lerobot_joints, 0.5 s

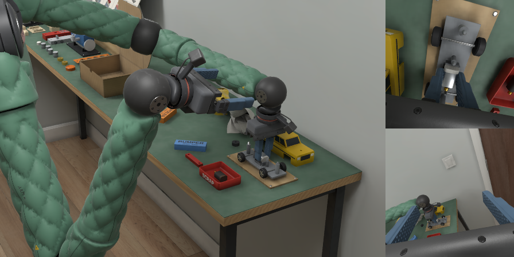R joints 8 16 45 144 -114 88 -3, 537 -465 441, 92 33 -20, 29 -93 -21, 110. L joints 65 14 -84 79 -115 91 -13, 806 -80 48, -2 11 -99, -98 -21 0, 23. Torso joints 824. Base. Camera 71 -1605 935, 29 85 -43, 95 -32 0
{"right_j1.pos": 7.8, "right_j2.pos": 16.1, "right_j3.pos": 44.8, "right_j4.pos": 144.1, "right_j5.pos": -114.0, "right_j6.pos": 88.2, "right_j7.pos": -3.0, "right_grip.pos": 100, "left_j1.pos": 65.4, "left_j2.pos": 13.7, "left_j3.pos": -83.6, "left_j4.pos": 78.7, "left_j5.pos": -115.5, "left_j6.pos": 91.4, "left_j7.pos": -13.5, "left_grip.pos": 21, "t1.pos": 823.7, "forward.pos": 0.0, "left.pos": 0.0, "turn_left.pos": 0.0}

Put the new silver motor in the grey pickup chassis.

{"right_j1.pos": 7.8, "right_j2.pos": 16.1, "right_j3.pos": 44.8, "right_j4.pos": 144.1, "right_j5.pos": -114.0, "right_j6.pos": 88.2, "right_j7.pos": -3.0, "right_grip.pos": 100, "left_j1.pos": 63.7, "left_j2.pos": 15.8, "left_j3.pos": -82.1, "left_j4.pos": 80.7, "left_j5.pos": -115.7, "left_j6.pos": 86.6, "left_j7.pos": -14.1, "left_grip.pos": 0, "t1.pos": 823.7, "forward.pos": 0.0, "left.pos": -0.1, "turn_left.pos": 0.0}
